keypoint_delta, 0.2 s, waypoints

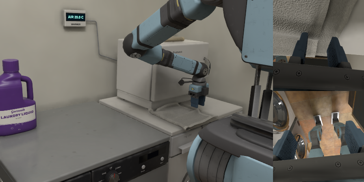R 808 297 1024, 0 100 0, 66 0 -75, 94. L 328 423 1340, 4 100 2, 76 -4 64, 40. Camera 1328, 1 27 96, 100 -5 0

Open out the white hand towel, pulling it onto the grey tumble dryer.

R500500500 L498521500501500503501501504
